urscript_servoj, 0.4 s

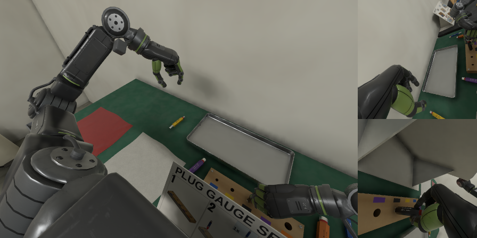R joints 51 50 -65 118 106 -63 -104, 339 -61 96, 31 48 -82, -82 57 3, 7, tips 15 31 124, 15 61 125, 7 45 63, -10 43 56, -22 42 51. L joints 38 71 -5 108 104 -84 -21, 422 332 303, 11 -13 -98, -63 75 -18, 22, tips 15 -21 124, 15 -73 125, 6 -44 74, -10 -40 66, -22 -39 60. Torso joints 463. Base. Camera 87 49 582, 55 41 -73, 60 -80 0
servoj([0.8937, 0.8805, -1.1298, 2.0610, 1.8501, -1.1015, -1.8099]) # right
rq_move(236) # right
set_thumb([0.015, 0.031, 0.124]) # right
set_index([0.015, 0.061, 0.125]) # right
set_middle([0.007, 0.045, 0.063]) # right
set_ring([-0.010, 0.043, 0.056]) # right
set_little([-0.022, 0.042, 0.051]) # right
servoj([0.6712, 1.2455, -0.0904, 1.8770, 1.8186, -1.4580, -0.3736]) # left
rq_move(196) # left
set_thumb([0.015, -0.021, 0.124]) # left
set_index([0.015, -0.073, 0.125]) # left
set_middle([0.006, -0.044, 0.074]) # left
set_ring([-0.010, -0.040, 0.066]) # left
set_little([-0.022, -0.039, 0.060]) # left
set_torso([0.463])
set_base([0.000, 0.000, 0.0000])

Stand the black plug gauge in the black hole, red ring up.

servoj([0.9216, 0.8908, -1.1088, 2.0846, 1.8732, -1.1220, -1.7767]) # right
rq_move(199) # right
set_thumb([0.015, 0.019, 0.125]) # right
set_index([0.015, 0.073, 0.126]) # right
set_middle([0.007, 0.045, 0.065]) # right
set_ring([-0.010, 0.042, 0.058]) # right
set_little([-0.022, 0.041, 0.052]) # right
set_thumb([0.014, -0.021, 0.124]) # left
set_middle([0.006, -0.044, 0.075]) # left
set_ring([-0.010, -0.041, 0.066]) # left
set_little([-0.021, -0.039, 0.060]) # left
